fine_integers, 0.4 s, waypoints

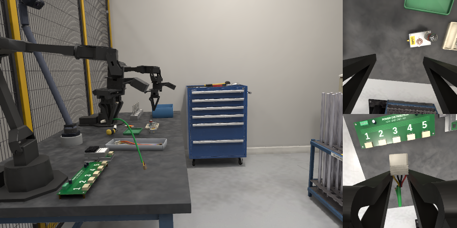R 324 -438 1015, -10 0 -100, 11 99 -1, 19. L 412 138 970, -5 -3 -100, -3 100 -2, 66. Camera 530 -1205 1161, -2 99 -17, 100 2 -4
32357,-43807,101479,-1714,-30411,18,1866,41158,13776,96951,523,-30879,388,6600

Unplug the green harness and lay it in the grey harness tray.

32170,-29784,103457,-2691,-30696,-265,1386,41158,13773,96935,524,-30871,376,6600
